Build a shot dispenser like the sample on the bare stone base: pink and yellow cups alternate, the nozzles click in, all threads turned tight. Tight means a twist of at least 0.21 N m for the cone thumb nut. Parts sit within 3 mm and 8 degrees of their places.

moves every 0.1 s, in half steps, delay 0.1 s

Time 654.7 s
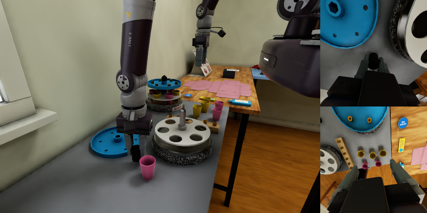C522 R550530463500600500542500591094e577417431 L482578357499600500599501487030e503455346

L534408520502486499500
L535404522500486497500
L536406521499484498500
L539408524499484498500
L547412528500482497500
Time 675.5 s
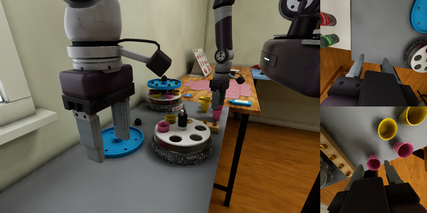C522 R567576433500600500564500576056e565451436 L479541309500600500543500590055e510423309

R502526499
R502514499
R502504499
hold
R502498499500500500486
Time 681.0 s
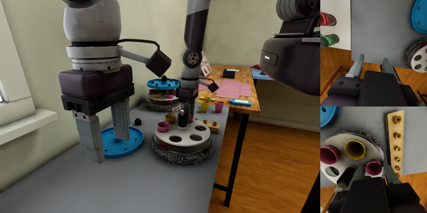C522 R526573395500600500542499591055e541447396 L479542309500600500543500590055e511423309

R503472500
R506450505498502501500
R513434518498510501500
R522438538500518500503
R537462564502526499500
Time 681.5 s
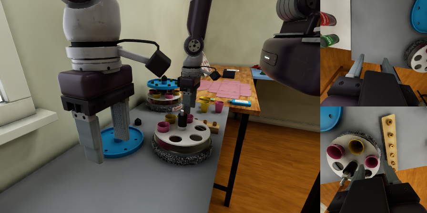C522 R528560399500600500548500587058e546435399 L479542309500600500543500590055e511423309

R547484585500530500500
R551494591500532500500
R551498591502534499500
R553502590502534499500
R553504590500532500503
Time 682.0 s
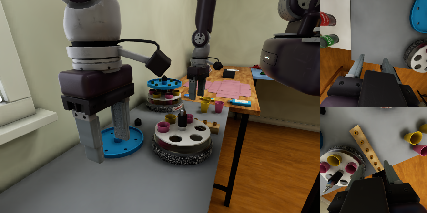C522 R540558423500600500572500569058e553432418 L479542309500600500543500590055e511423309

R553510590500532500500
R550518589500532500500
R549530585502532499500
R547538582502530499500
R544546574500528500500
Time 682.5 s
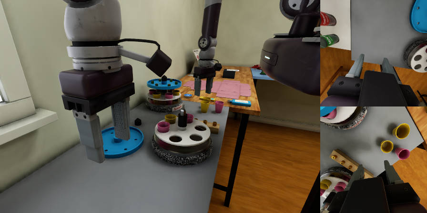C522 R553564446500600500589500546061e562438438 L479541309500600500543500590055e511423309

R536548563500524500500
R524542542501516502500
R515532521503508500500
R507518507
hold
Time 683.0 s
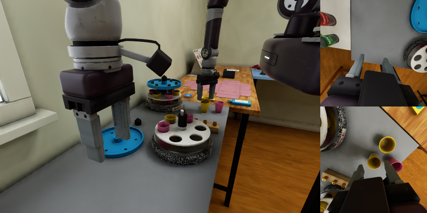C522 R558574456500600500594500534061e566448448 L479541309500600500543500590055e511423309

hold
hold
R503516500500500500497
R503532500e502534499 Le498500501
R504536499e507538495 Le497500502
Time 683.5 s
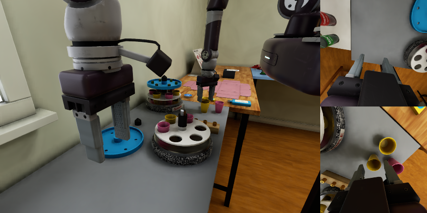C522 R558578456500600500594500534058e566452448 L479541309500600500543500590055e511423309

R503530500e507532495 Le497500502
R503518500
hold
R502498499500500500497
R502498499500500500484
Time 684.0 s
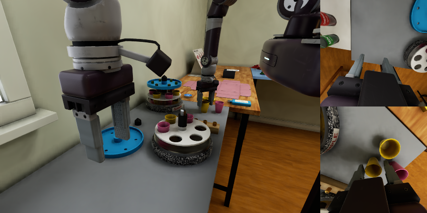C522 R559582457500600500594500534055e567456447 L479541309500600500543500590055e510423309

hold
hold
hold
R498480487500496500500
R492460471500492500500e500464466 Le498500501
R486446449500484500500
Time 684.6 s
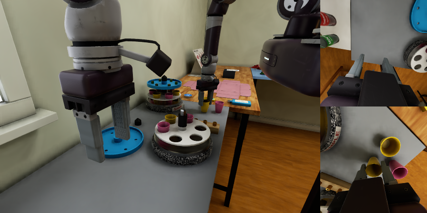C522 R558578454500600500593500537043e566452444 L479541309500600500543500590055e510423309

R482436432500478500500
R479432424500474500500
R477434421500474500500
R476440417497474500500
R475446412497472500500
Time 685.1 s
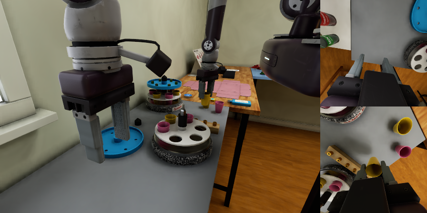C522 R552561434500600501582500557043e563436426 L479542309500600500543500590055e510423309

R473458409499470498500
R471468406500470500500
R470480401498472501500
R471492398497472500500
R469506400497472500500
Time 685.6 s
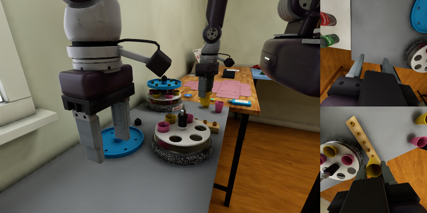C522 R544554408500600501564499577043e559429405 L479542309500600500543500590055e510423309

R469514400498472501500
R470516401498472501500
R473516409498474501500
R481520430497482500500
R489522456497488500500
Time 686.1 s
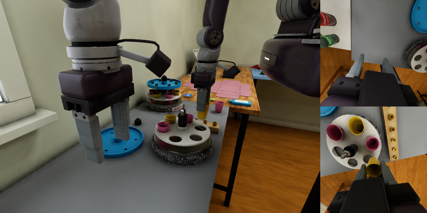C522 R536559384500600501545499590043e554434387 L479542309500600500543500590055e510423309

R496516481
R499506496
hold
hold
hold
